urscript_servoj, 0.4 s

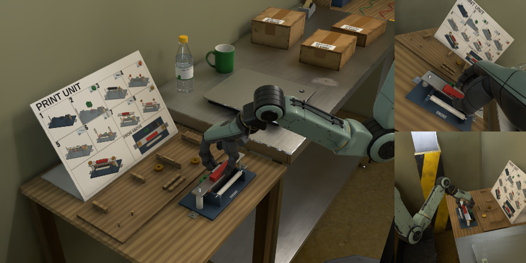R joints 3 5 117 -25 -93 37, 558 -98 44, 0 1 -100, 67 -74 0, 29, tips 20 33 148, 31 81 150, 9 81 150, -13 50 68. Torso joints 718. Base. Camera 815 840 813, -17 -81 -56, -98 22 -2
servoj([0.0551, 0.0798, 2.0350, -0.4346, -1.6203, 0.6525])
rq_move(190)
set_thumb([0.020, 0.033, 0.148])
set_index([0.031, 0.081, 0.150])
set_middle([0.009, 0.081, 0.150])
set_ring([-0.013, 0.050, 0.068])
set_torso([0.718])
set_base([0.000, 0.000, 0.0000])

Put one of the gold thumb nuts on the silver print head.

servoj([0.1692, 0.2277, 1.9315, -0.3224, -1.5908, 0.4628])
rq_move(183)
set_thumb([0.020, 0.030, 0.148])
set_index([0.031, 0.082, 0.150])
set_middle([0.009, 0.083, 0.150])
set_ring([-0.013, 0.049, 0.074])
